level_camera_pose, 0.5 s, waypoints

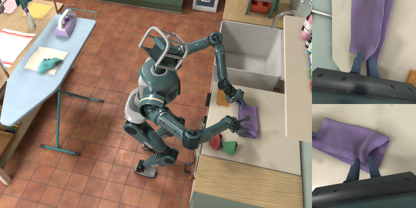R 542 1577 1033, 58 77 27, 42 0 -91, 23. L 579 1577 1222, 70 67 -25, -64 74 20, 14. Base. Camera 2458, 0 79 61, 100 0 0
R635894508558577527542500409023 L645894556570567475436574520014 B500500500

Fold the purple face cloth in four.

R634893508558577527542500409026 L643893556571566476437575521014
